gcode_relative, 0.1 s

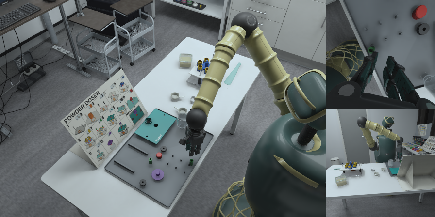R 447 119 79, 1 -1 -100, 81 -59 1, 25. Base. Camera 160 798 1185, 37 -55 -75, -84 -55 -1

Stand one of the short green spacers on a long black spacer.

G91 G1 X-4.0 Y8.8 Z-3.5 A0.3 B-0.4 C0.5 S24.6
